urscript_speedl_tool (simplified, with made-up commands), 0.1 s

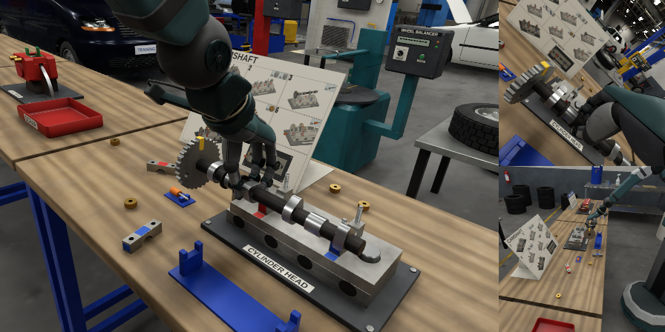R 14 271 463, 0 100 -3, 67 2 74, 16, tips 16 34 124, 20 62 125, 5 68 126. Base. Camera 1279, 3 45 89, 100 -7 0

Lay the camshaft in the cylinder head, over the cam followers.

speedl(in_tool([-0.005, 0.206, -0.015, 0.00, 0.00, 0.00]), a=5)
rq_move(251)
set_thumb([0.000, 0.000, 0.000])
set_index([0.000, 0.000, 0.000])
set_middle([0.000, 0.000, 0.000])
set_base([0.000, 0.000, 0.00])
